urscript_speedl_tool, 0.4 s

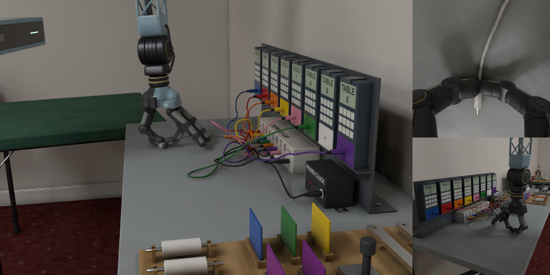R -131 403 1390, 6 100 -1, 96 -6 -27, 0, tips 0 -14 157, 30 121 160, 0 8 159, -30 122 159. Base. Camera 411, -1 27 96, 100 3 0

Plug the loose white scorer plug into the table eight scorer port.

speedl(in_tool([0.006, 0.002, -0.064, -0.15, -0.01, 0.00]), a=5)
rq_move(255)
set_thumb([0.000, -0.003, 0.002])
set_index([0.000, -0.017, 0.013])
set_middle([0.000, 0.002, 0.003])
set_ring([0.000, -0.021, 0.016])
set_base([0.000, 0.000, 0.000])
